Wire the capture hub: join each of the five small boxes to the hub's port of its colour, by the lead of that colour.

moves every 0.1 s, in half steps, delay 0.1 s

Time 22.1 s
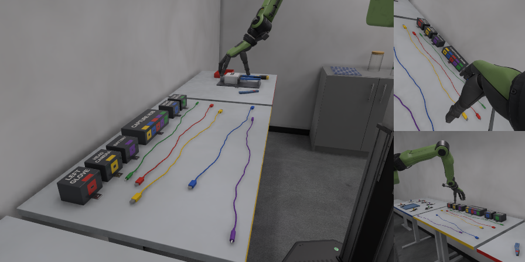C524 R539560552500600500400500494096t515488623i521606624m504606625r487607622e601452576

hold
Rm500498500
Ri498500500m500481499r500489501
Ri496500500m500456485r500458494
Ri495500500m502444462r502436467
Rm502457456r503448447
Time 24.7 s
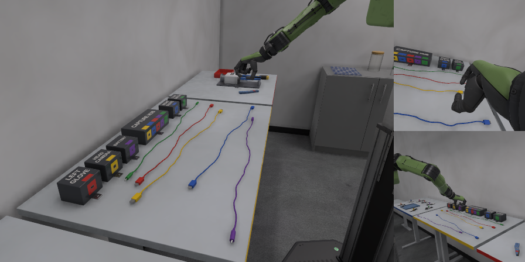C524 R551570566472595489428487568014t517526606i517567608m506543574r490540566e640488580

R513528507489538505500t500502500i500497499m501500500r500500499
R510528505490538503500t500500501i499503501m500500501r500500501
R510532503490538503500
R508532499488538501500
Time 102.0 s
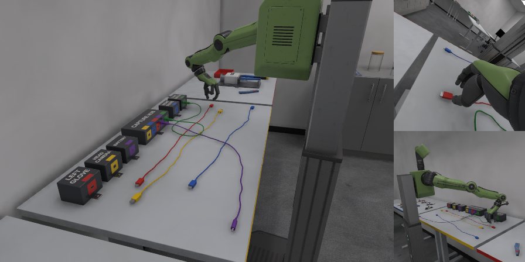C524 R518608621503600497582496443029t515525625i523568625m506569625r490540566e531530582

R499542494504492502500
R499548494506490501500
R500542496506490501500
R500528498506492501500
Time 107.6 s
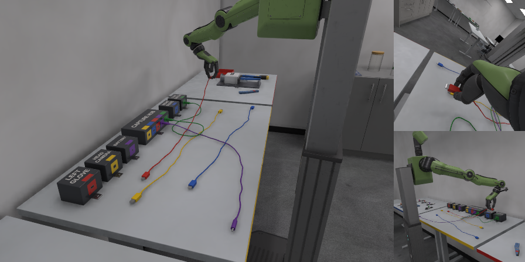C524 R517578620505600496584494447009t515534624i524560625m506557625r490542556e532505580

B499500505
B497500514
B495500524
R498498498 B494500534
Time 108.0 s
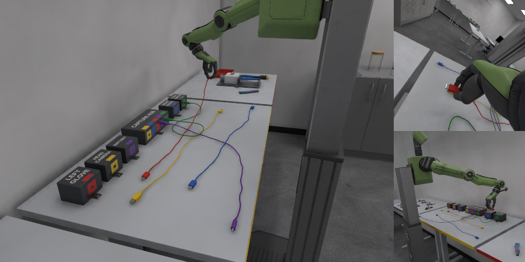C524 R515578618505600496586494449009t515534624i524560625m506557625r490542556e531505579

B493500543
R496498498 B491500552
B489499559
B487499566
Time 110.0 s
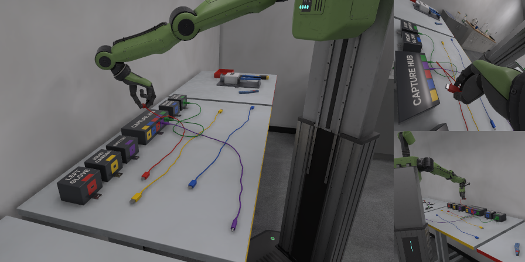C524 R446578500506600502590494543009t515534624i524560625m506557625r490542556e488505493

R500500502 B496499525
R500500502 B497500515
R500500504
hold
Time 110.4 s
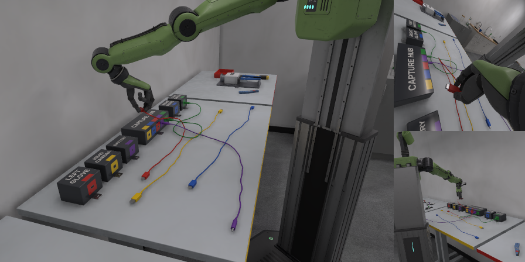C524 R446578492506600502587493548009t515534624i524560625m506557625r490542556e488505485

hold
hold
hold
R505514511500496500500
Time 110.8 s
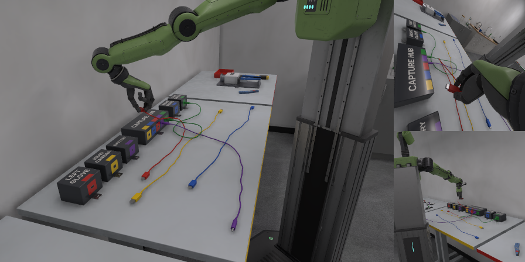C524 R446578492506600502587493548009t515534624i524560625m506557625r490542556e488505486

R510530523500492498500
R518548542502486496500
R522558553502480496500
R531570564502476496500
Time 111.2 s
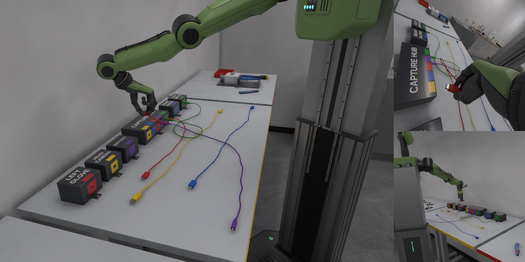C524 R449585498508600504583491555009t515534624i524560625m506557625r490542556e490511488

R537574568502472496500
R544572573504468498500
R549566572504466500500
R551558568504464502500
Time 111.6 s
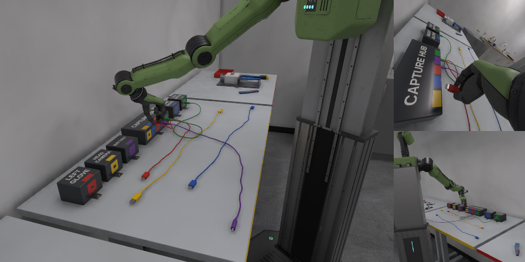C524 R457600512509599508570488570009t515534624i524560625m506557625r490542556e501529499

R549548564503464506500
R541536553503468506500
R530526539502474504500
R511520525500482504500
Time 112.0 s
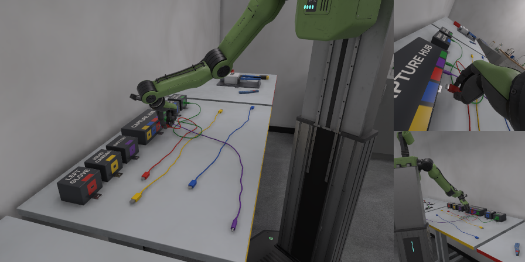C524 R466609525503599511551489585009t515534624i524560625m506557625r490542556e518542514

R498518518498490502500
R491512511
R491504505
hold
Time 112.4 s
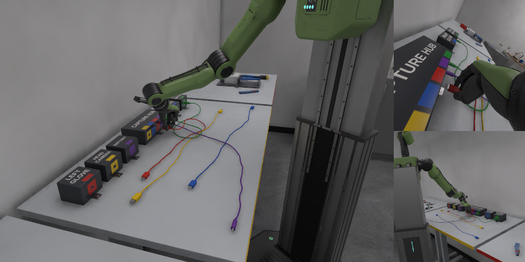C524 R466613528502599511546490588009t515534624i524560625m506557625r490542556e521544518

hold
hold
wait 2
R500500500500498500500
hold
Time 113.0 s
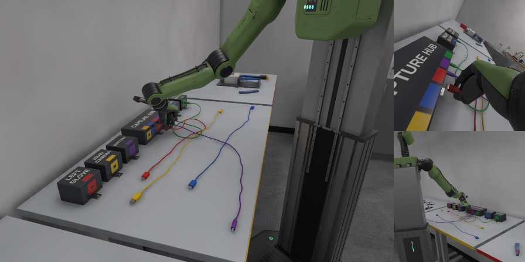C524 R465612528501599510546490588009t515534624i524560625m506557625r490542556e521543518

hold
hold
R494500499
R488498501500502502500
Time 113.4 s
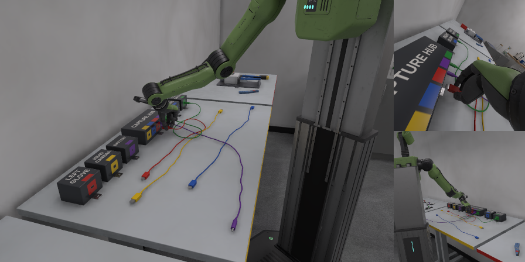C524 R465612528501599510545490589009t515534624i524560625m506557625r490542556e521543518

R486498502
R489500505498500500500
R492500503
R492498503
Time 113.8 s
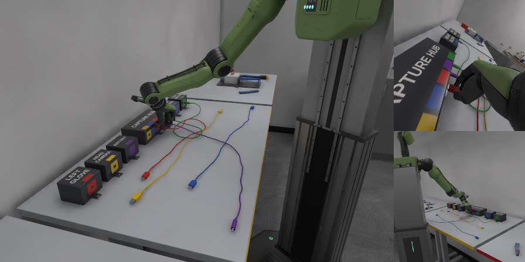C524 R463612529501600509546491589009t515534624i524560625m506557625r490542556e519542517

R490498501
R490498501
R486498502498500502500
R484498502
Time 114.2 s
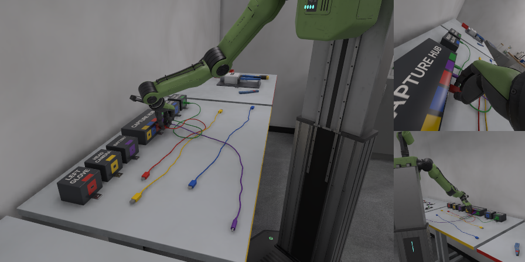C524 R462612529501600509546492588009t514535624i524560625m506557625r490542556e517541516

hold
hold
R484498502
R482498502498500502500t504520493i498489496m500490496r500501499
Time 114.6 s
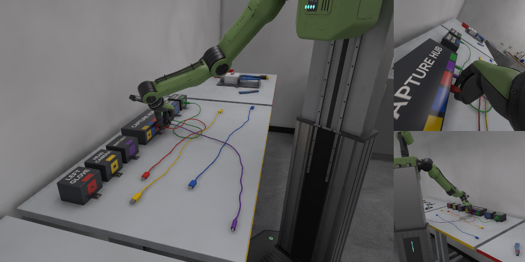C524 R461612530501600508546492588009t513535624i524560626m506558625r490542556e516541516

R482498502
hold
hold
R480498502
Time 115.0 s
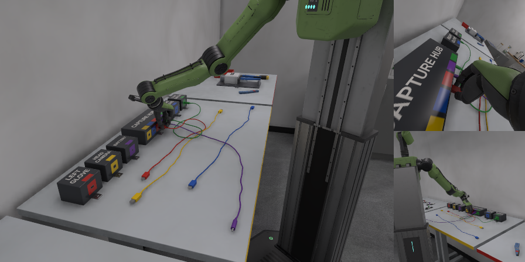C524 R461612530502600508546492588009t513536624i524561626m506558625r490543555e515540515

R477498504
R474496503498500504500
R472496503
R472496503498498504500
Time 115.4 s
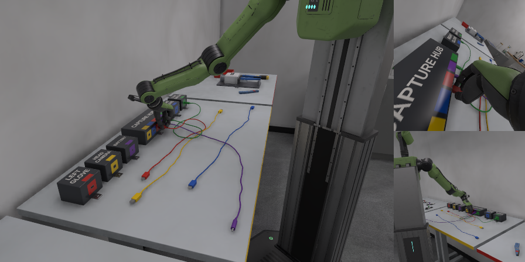C524 R460612530503600507547492588009t512536623i525561626m505559626r490543555e514539514

hold
hold
R478496502t505520492i497487495m500487494
R474496503497498506500t505521492
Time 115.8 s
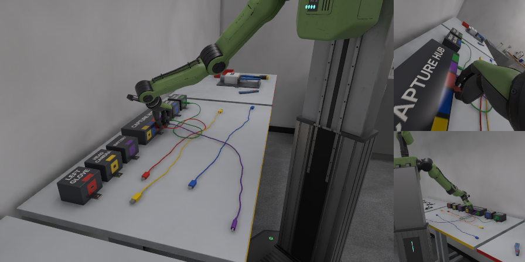C524 R459612530503600507547493588009t512537623i525561626m505559626r490543555e513539514

R472496503
R470496503
hold
hold
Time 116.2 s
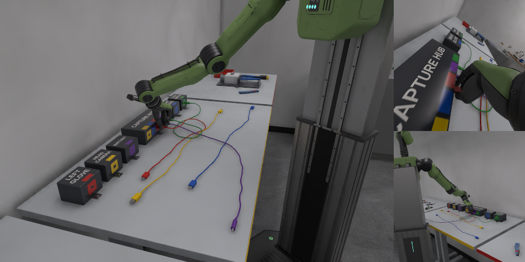C524 R459612530503600506547493588009t512537623i524562626m505560626r490543555e512538513

R482498502499498506500
R494498501502498504500
R502500500504498504500
R508502499504498502500
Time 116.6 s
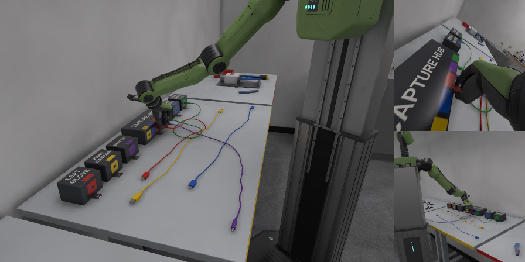C524 R459612530502600507547493588009t512537623i524561626m505559626r490543555e514539514

R508502499t504514495i498491497m500492496r500499503
Rt502501499i499499499m500501499r500497506
R506500499t501491501i500505500m500508500r500499507
Rt501490501i500506500m500509500r500500507
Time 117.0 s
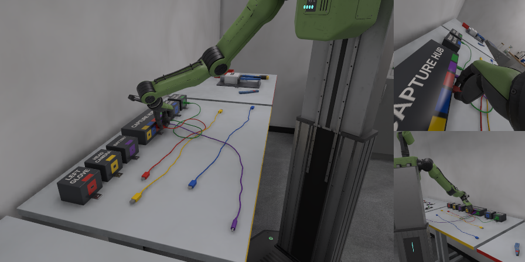C524 R460612530501600508546492588011t514535624i524562625m506560625r490541559e516541516

Rt501490501i500506500r500499505
Rt500496500i500503500
hold
Ri500499500r500500501
R508500497
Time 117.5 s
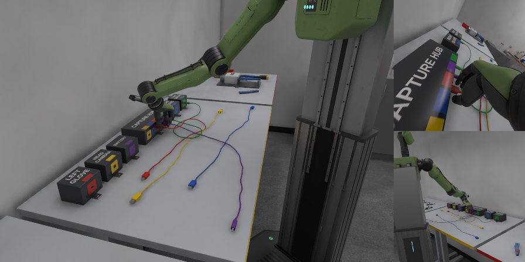C524 R461612530501600509546492588027t515526624i524568625m506568625r490540566e516541516

R517500494502500500500
R521500494
R515500494502498500500m500499500
R508500497
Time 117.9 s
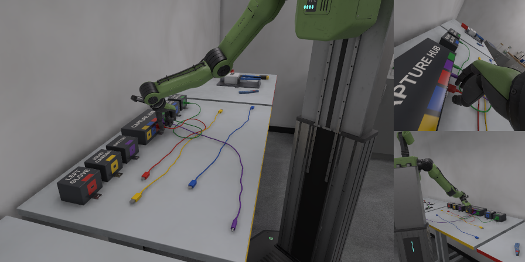C524 R463612529501600510546491588027t515526624i524567625m506568625r490540566e519542517

R502500498500500500500
hold
hold
R502486498502498500500t500499500i500502500m500502500
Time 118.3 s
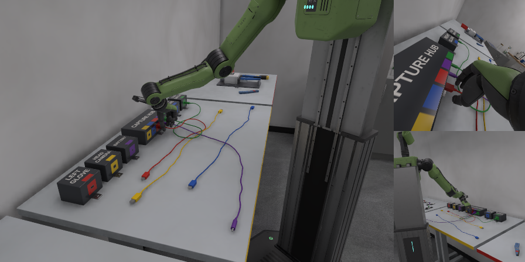C524 R464612529501599510546491588026t515526624i524567625m506567625r490540566e520543518

R502470498
R504460500504492504500
R504460502503484506500
R508470505501476506500
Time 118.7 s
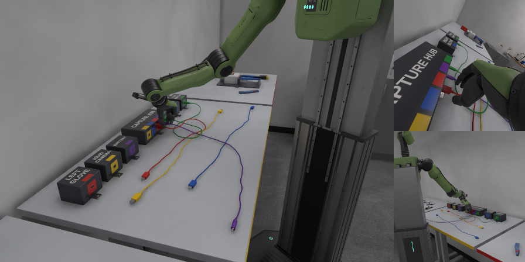C524 R464607529499599512543490590029t515525624i524569625m506569625r490540566e522543521

R507482507498470504500
R508494505496464502500
R504500504496464500500
R504502504496464498500
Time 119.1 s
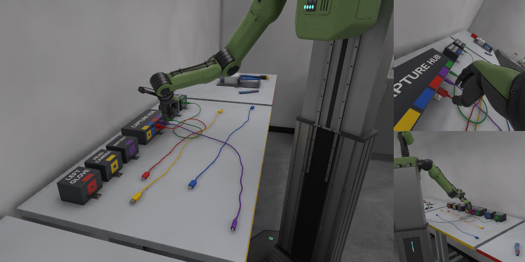C524 R466603530494599510524492597029t515525624i524569625m506569625r490540566e529544530

R504502502496464498500
R506502503498464498500
R506502503498464498500
R506500501498464498500
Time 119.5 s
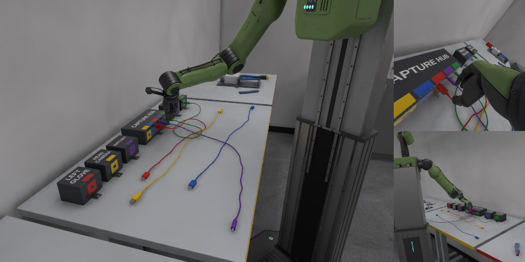C524 R466603530493600506499494600029t515525624i524569625m506569625r490540566e534543537

R506500499498466498500
R506500497500472498500
R506500497500480498500
R504500496500490500500
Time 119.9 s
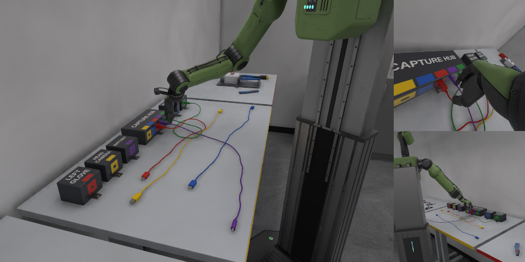C524 R468604530494600504475495597029t515525624i524569625m506569625r490540566e539541543

hold
R500500500500500500500
hold
B500500501
B500500507
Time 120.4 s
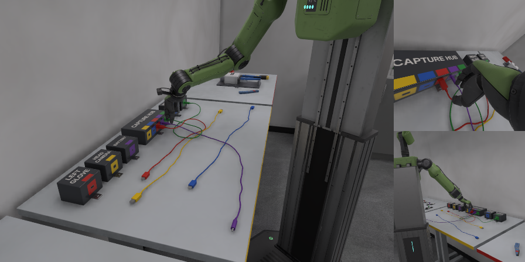C524 R468604530494600504470495595029t515525624i524569625m506569625r490540566e540541544

B499500519
R498500498 B498500534
R498500496 B497500548
B497500560
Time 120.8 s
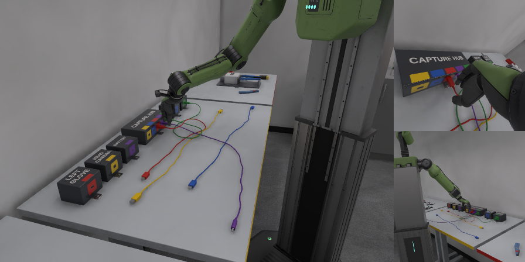C524 R465604521494600503464495593029t515525624i524569625m506569625r490540566e537541541

B496500568
R500498498 B496500574
B495500578
R500498498500498500500 B495500579
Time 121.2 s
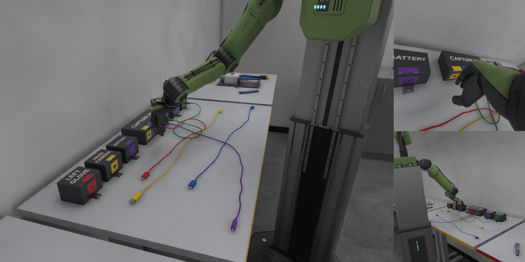C524 R460603493494600502447495584029t515525624i524569625m506569625r490540566e526541528

B496500577
R502500500 B496500572
B496500564
B497500554
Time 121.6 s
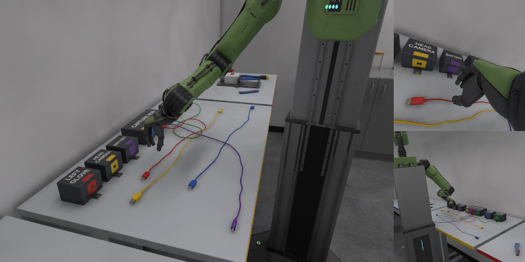C524 R460603463493600500429495570029t515525624i524569625m506569625r490540566e518541510

R500500502 B498500543
R500500502 B498500529
B499500514
R500500504500502500500
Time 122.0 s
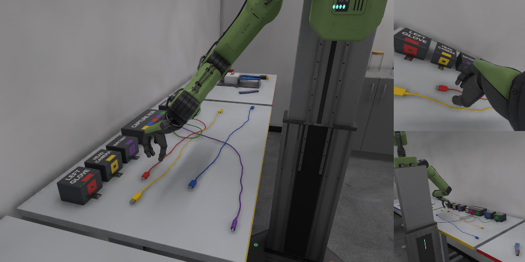C524 R463603447493600500422495562029t515525624i524569625m506569625r490540566e515541500

hold
R500500500
hold
hold
R496502502500496500500
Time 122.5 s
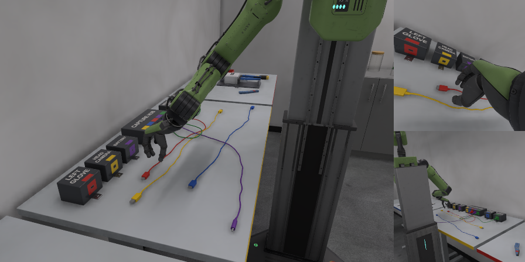C524 R463604448493600500422495563029t515525624i524569625m506569625r490540566e515541499

R490508503500490500500
R483512504500484500500
R481514504500480500500
R481514504500480500500
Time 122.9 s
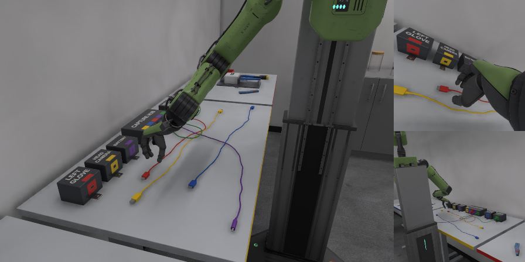C524 R461605448493600500419495558029t515525624i524569625m506569625r490540566e514540500

R483514504500480500500
R486510502500484500500
R490506501500488500500
hold
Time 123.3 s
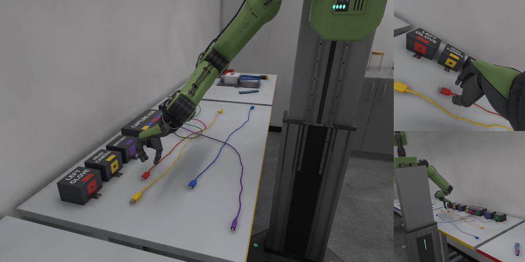C524 R458608449493600499411495546029t515525624i524569625m506569625r490540566e513539503

hold
R500500500
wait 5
R496512500
R490526497498502496500
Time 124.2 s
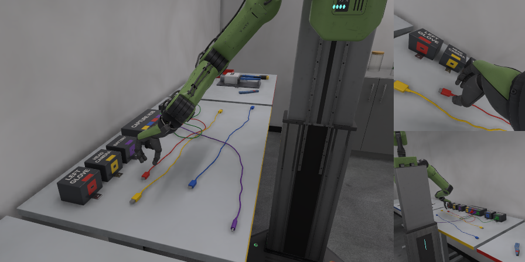C524 R457608449493600499410495544029t515525624i524569625m506569625r490540566e513538503

R489542495499504494500
R491548493497502494500
R494540495497502494500
R496526500
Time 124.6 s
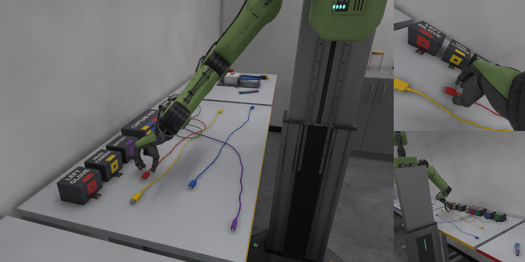C524 R455616448497600498411499545029t515525624i524569625m506569625r490540566e515541498

R498512500
hold
hold
Rt500504500i500496500m500497500
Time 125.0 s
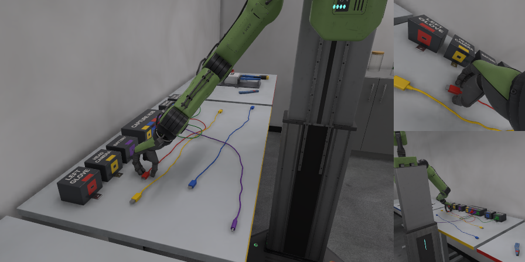C524 R455619448499600497411500546029t515525624i524569625m506569625r490540566e515542496

Rt500505500i500495500m500496500
Ri500495500
Rt500505500i500495500m500496501
Rt501505500i500495500m500496501
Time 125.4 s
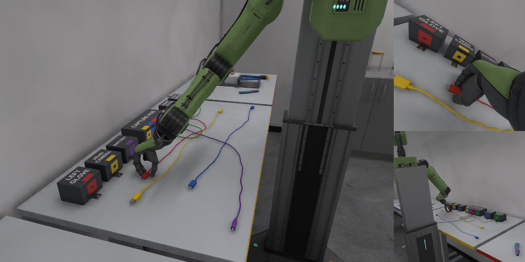C524 R455619447499600496411500546022t514527625i524564625m506565625r490540566e515542496

Rt501505500i500495500m500496500
Rt500506500i500495500m500495500
Rt500506500i500494500m500495500
Rt500501499i500500499m500495500
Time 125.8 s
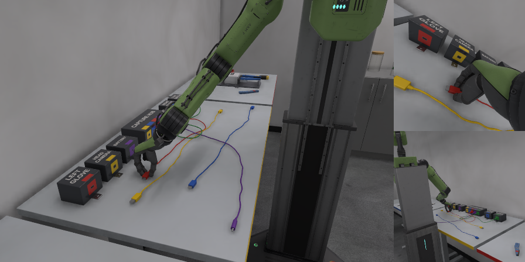C524 R455619447499600496411500546014t515531625i524559626m506560625r490540566e515542496

Rt501505498i499496498m500499499
Rt501513496i498493497m500496498r500500498
Rt502521493i498490497m500494497r500500497
Rt502523493i498489497m500493497
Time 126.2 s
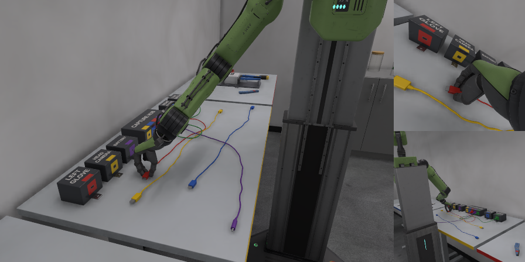C524 R455619447499600496411501546011t515532624i524558625m506558625r490540565e515542496

Rr500500497
Ri498489496m499492496r500500497
Ri498489496
Rt503522492r500500497
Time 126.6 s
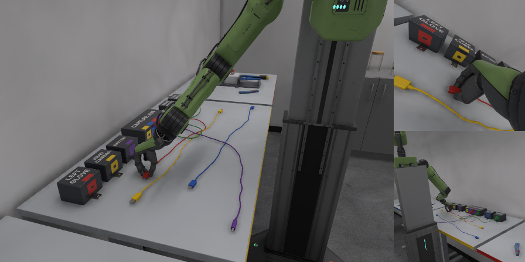C524 R455619447499600496411500546010t514533625i524558626m506558625r490540562e515542496

R500500504
R500484502502502502500r500501497
R498470500504506504500
R493466493504514502500
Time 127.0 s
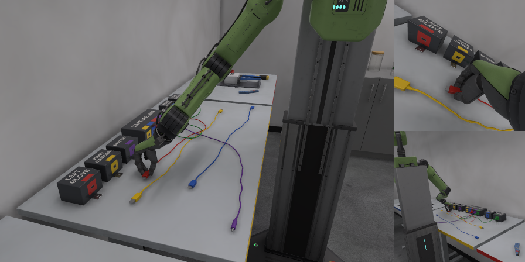C524 R455617448498600497412499547010t514533624i524558626m505558625r490541558e515542496

R491476489504524500500r500501498
R490484483504532498500
R492490481504538496500
R492490479502538496500r500501499
